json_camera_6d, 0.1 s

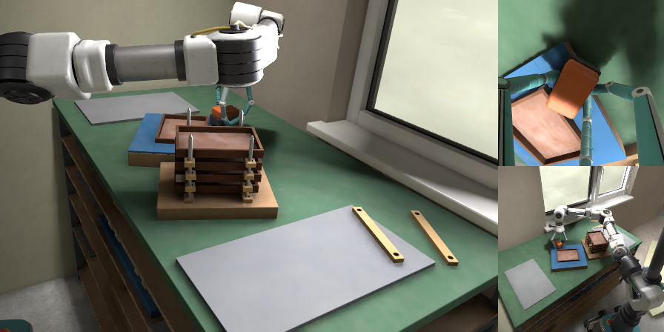R -65 -129 1235, -19 87 46, 56 48 -67, 36, tips 0 -42 199, 5 15 194, -4 15 194. Base. Camera 1290, 8 -89 -44
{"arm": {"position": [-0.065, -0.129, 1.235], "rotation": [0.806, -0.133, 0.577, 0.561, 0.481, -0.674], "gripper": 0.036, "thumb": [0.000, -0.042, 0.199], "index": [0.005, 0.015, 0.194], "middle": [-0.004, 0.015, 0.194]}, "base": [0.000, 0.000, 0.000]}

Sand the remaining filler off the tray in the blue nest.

{"arm": {"position": [-0.073, -0.136, 1.246], "rotation": [0.805, -0.130, 0.579, 0.562, 0.481, -0.673], "gripper": 0.021, "thumb": [0.000, -0.007, 0.190], "index": [-0.009, -0.006, 0.185], "middle": [0.010, -0.006, 0.185]}, "base": [0.000, 0.000, 0.000]}
